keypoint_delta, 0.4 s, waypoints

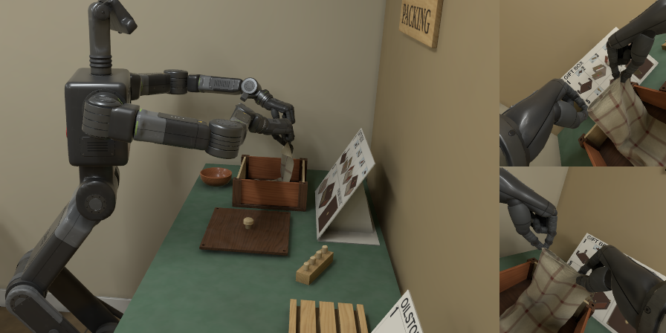R 149 544 1879, 39 85 37, 86 -47 18, 0, tips 14 40 125, 18 52 126, 6 46 63, -10 43 56, -22 42 51. L 159 532 1997, 33 92 -22, -81 39 44, 0, tips 12 -41 123, 17 -51 124, 6 -45 63, -10 -43 56, -22 -42 51. Base. Camera 766, 1 32 95, 100 -3 0

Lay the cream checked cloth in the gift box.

R533549498492504497493505498t503518493i502483493m500500500r500500500l501499501 L533551497493502502493503501t505488495i502511495m500500500r500500500l501501500
